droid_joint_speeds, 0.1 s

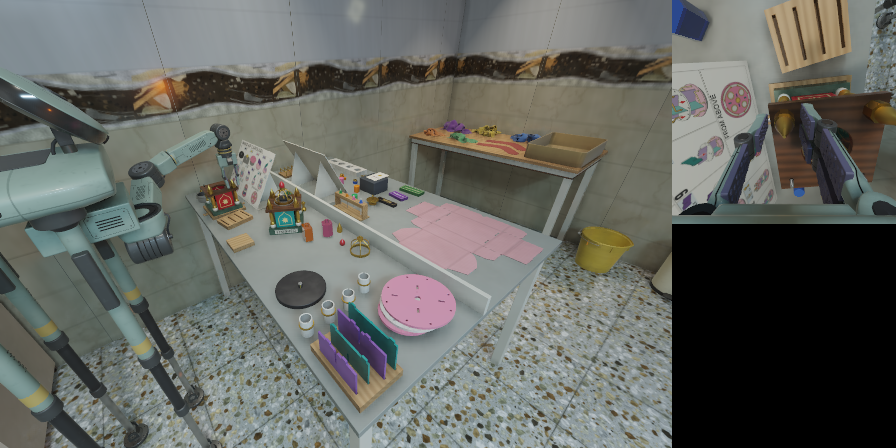R joints -84 105 78 73 78 106 105, 631 422 152, 0 0 -100, -99 12 0, 39. Torso joints 574. Base. Camera 265 -942 663, 51 70 -51, 79 -61 -4

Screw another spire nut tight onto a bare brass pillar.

[0.26, 0.27, -0.10, -0.31, -0.16, 0.24, -0.22, 0.68, -0.001, 0.000, 0.000, 0.00]
